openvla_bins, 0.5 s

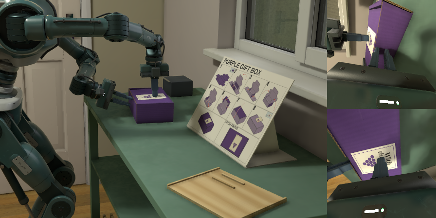R -35 -63 1937, 2 96 28, 98 -7 18, 0. L -141 -32 1926, 92 29 27, -35 91 21, 15. Base. Camera 581, 2 -96 -28

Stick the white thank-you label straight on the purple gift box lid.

108 130 125 128 128 128 0 128 128 128 128 128 128 35 128 128 128
